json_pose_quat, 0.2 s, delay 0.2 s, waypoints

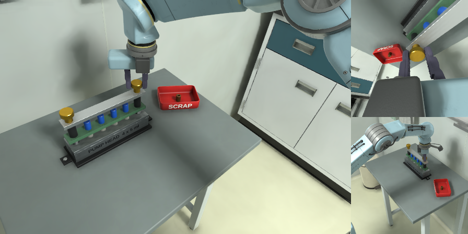R 717 40 148, 1 0 -100, 55 84 0, 29. Camera 297 335 527, 50 -52 -69, -65 -75 8
{"arm": {"position": [0.717, 0.040, 0.148], "rotation": [0.003, 0.287, 0.958, 0.000], "gripper": 0.029}}

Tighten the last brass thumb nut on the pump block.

{"arm": {"position": [0.713, 0.044, 0.148], "rotation": [0.003, 0.446, 0.895, 0.000], "gripper": 0.019}}
